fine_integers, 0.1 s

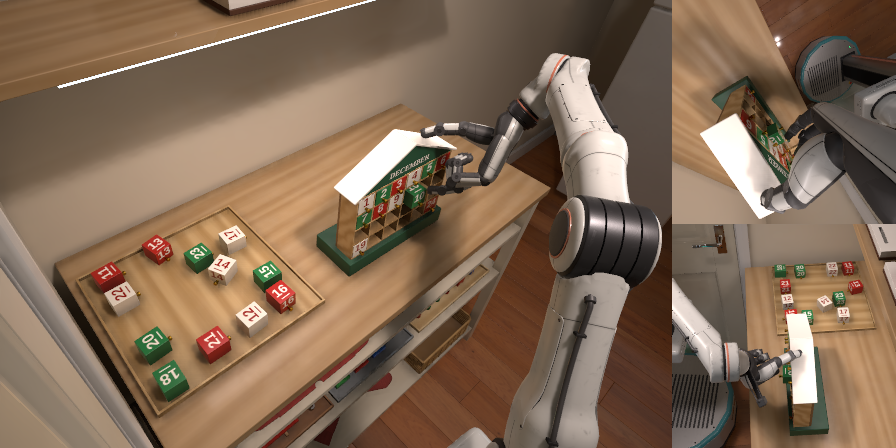R 599 -319 258, 73 58 -36, -49 7 -87, 72, tips 21 3 176, 21 130 178, 9 62 105, -14 57 94, -30 56 85. Base. Camera 89 345 852, 55 -44 -71, -58 -81 6
59940,-31859,25809,-15763,11624,-3451,7199,2140,256,17645,2138,13002,17814,866,6168,10519,-1424,5680,9422,-3014,5556,8459,0,0,0

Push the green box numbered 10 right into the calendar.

60089,-31858,25380,-15719,11633,-3512,7193,2135,305,17641,2146,12956,17788,891,6166,10469,-1437,5727,9364,-2966,5567,8439,-2,-4,1
